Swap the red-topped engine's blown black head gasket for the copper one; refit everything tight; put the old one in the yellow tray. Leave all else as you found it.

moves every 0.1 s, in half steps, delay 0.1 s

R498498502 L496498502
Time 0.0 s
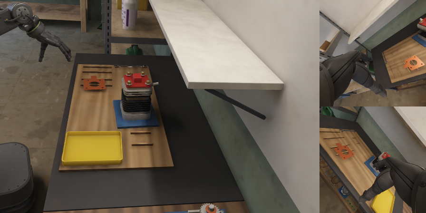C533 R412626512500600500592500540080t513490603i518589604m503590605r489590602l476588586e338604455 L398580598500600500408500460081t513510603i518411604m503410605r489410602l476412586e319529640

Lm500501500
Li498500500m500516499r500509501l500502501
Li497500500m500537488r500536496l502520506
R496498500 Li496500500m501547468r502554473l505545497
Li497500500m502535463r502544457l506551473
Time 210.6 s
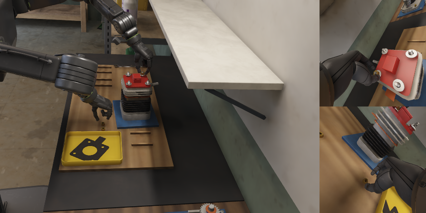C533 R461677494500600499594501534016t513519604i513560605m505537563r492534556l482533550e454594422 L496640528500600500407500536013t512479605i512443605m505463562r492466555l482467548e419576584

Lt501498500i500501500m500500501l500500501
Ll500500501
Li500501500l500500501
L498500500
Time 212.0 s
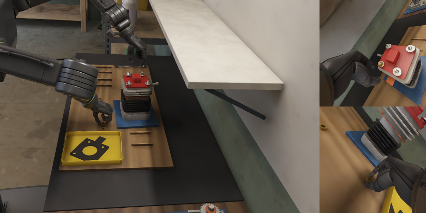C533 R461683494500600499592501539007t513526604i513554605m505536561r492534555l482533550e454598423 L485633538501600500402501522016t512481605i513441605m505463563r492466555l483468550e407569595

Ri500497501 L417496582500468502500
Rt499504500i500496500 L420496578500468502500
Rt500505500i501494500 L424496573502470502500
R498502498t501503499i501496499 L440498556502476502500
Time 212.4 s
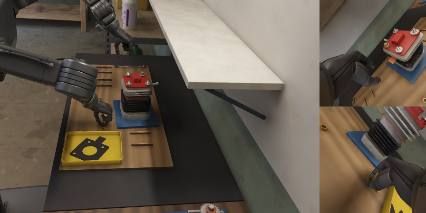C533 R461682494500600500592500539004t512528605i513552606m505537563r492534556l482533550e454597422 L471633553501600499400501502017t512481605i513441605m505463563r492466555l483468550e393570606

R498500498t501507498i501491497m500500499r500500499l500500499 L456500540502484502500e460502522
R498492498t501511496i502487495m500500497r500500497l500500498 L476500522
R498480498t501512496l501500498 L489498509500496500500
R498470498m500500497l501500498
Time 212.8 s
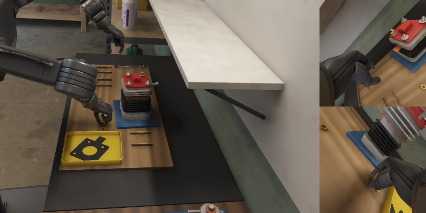C533 R461681494500600499592501539002t513528605i513550605m505537560r492534553l482533549e454597422 L463633560500600500400500492017t512481605i513441605m505463563r492466555l483468550e387570610

R498470498t501512496m500500497r500500498l501500498 L498498498
R498480498r500500498
R498490500
Rm500500497r500500498l500500498e502492502
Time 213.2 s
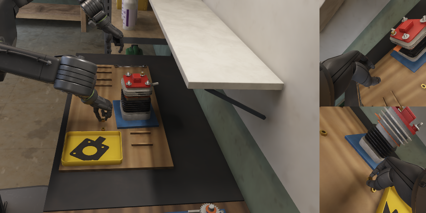C533 R461677494500600499592501539002t513529604i513550605m505537558r492534551l483533547e454594421 L463633560500600500400500492017t512481605i513441605m505463563r492466555l483468550e387570610

hold
hold
Rm500500498r500500498l500501498
hold
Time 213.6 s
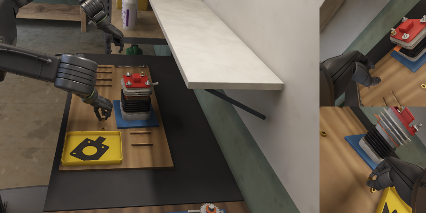C533 R461677494500600499592501539002t513529604i513550605m506537554r492533548l482534544e454594422 L464633560500600500400500492017t512481605i513441605m505463563r492466555l483468550e387570610

hold
Rm500501499r500501499l500501499
R498500498
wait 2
R502474498r499501499
R504446498
R506412501e494438483
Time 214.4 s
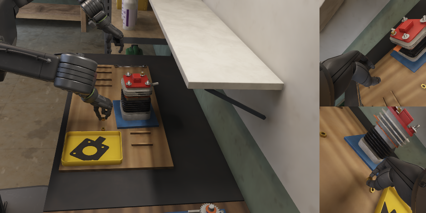C533 R461671494500600500592501539003t513529604i513550605m506538553r491535547l482535543e454591420 L464633560500600500400500492017t512481605i513441605m505463563r492466555l483468550e387570610

R506392501e489418485
R506378501
R508376501
R508376503e474420477
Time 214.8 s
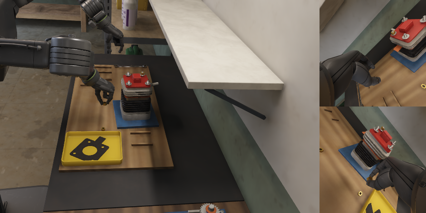C533 R463653494500600500592500539003t513529604i513550605m506538553r491535547l482535543e451576416 L463633560500600500400500492017t512481605i513441605m505463563r492466555l483468550e387570610

R512380505500502500500e474426483
R521400510500508500500e480440498
R529424515500516500500e490458515
R532454519500526500500e501470534
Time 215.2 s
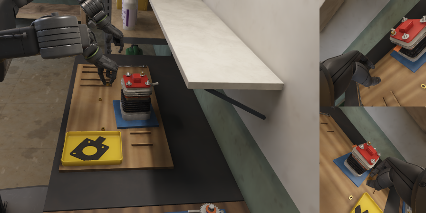C533 R467633496500600500594500533003t513529604i513550605m506538553r491535547l482535543e447565415 L463633560500600500400500492017t512481605i513441605m505463563r492466555l483468550e387570609

R534474520500534500500e503472551
R536490522500540500500e503468565
R538496524500542500500e500464574
R542500526500544498500e502472579
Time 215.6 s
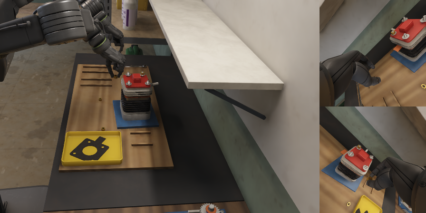C533 R473631500499600500599501512003t512529604i513550605m506538553r491535547l482535543e448559426 L464633560500600500400500492017t512481605i513441605m505463563r492466555l483468550e387570610

R544502527500544498500e504486577
R544504525500544498500e502492577
R540508522500540500500e499494574
R529516515500528498500e500500558
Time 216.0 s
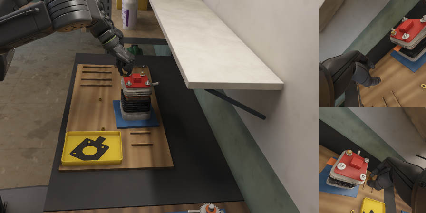C533 R482632505499600500599501485003t512529604i513550605m506538553r491535547l482535543e448556439 L464633560500600500400500492017t512481605i513441605m505463563r492466555l483468550e387570610

R517522510500516498500
R506520503
hold
hold
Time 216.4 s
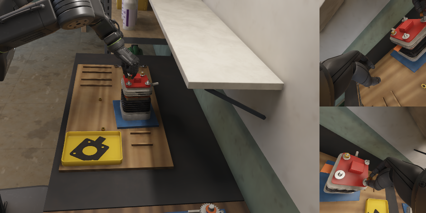C533 R484635506500600500597500478003t512529604i513550605m506538553r491535547l482535543e448557444 L464633560500600500400500492017t512481605i513441605m505463563r492466555l483468550e387570610

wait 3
R498498498
hold
hold
R496500496
R497504492
R497508492
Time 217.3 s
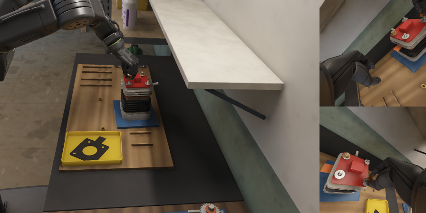C533 R484636506500600500598500478003t512529604i513550605m506538553r491535547l482535543e448558444 L463633560500600500400500492017t512481605i513441605m505463563r492466555l483468550e387570610

R497510494
R496512496t502512496r500501500
R498512496
R498512498
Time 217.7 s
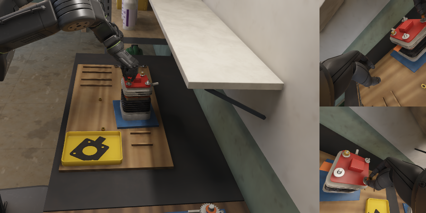C533 R484638505500600500598500478003t513529604i513550605m506538553r491536547l482535543e449559444 L464633560500600500400500492017t512481605i513441605m505463563r492466555l483468550e387570610

hold
hold
hold
Rt501509497i501492497 L484514484
R499500494t500502499i500498499 L467532471
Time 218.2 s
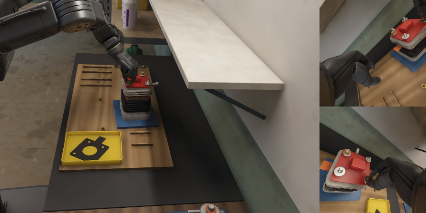C533 R484639505500600500598500478003t513528604i513550605m506538553r491536547l482535543e449559444 L463633560500600500400500492017t512481605i513441605m505463563r492466555l483468550e387570610

R494500479t500499500i500501500 L448552457
R494502463t500499500i500501500 L439566448
R506500460t500498500i500502500 L442580442
R521500474t500496500i500504500m500500502r500500501l500500501 L452590443e550540481
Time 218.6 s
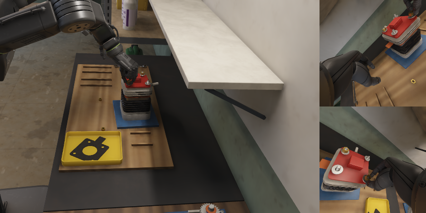C533 R483639502500600500598500478005t514527604i513551605m506538553r491536547l482535543e449559440 L455643552500600500400500492017t512481605i513441605m505463563r492466555l483468550e391576609

R530500525t499496500m500499503l500499503e505512531 L469600451e559548472
R523500571m500499506r500498505e505518571 L484606458
R488500575m500500504r500499503l500499504e499508570 L496608463
R455498548t509503500m500501503 L499604470
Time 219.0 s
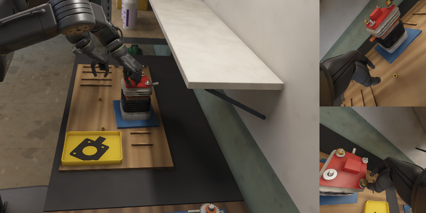C533 R487639508499600500598501478016t503517604i513555605m506537558r492534551l482534546e450561447 L450664542500600500400500492017t512481605i513441605m505463563r492466555l483468550e402585604

R447498485t512507500m500500502r500500502l501499502 L502584476
R461498430t503503500l501499502 L500560480
R502498420t500501500l500500501 L500532484
R536500445500502502500m500499502r500500502l500500501
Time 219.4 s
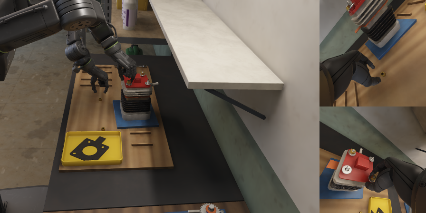C533 R481639502500600500598500478011t514523604i513558606m506537560r492534553l482533549e449558441 L450677539500600500400500492017t512481605i513441605m505463563r492466555l483468550e407595600

R547498515m499500502l500500501e508516525
R535500572e507520571
R494500580m500500501r500500501e501512570
R457498550e494496540
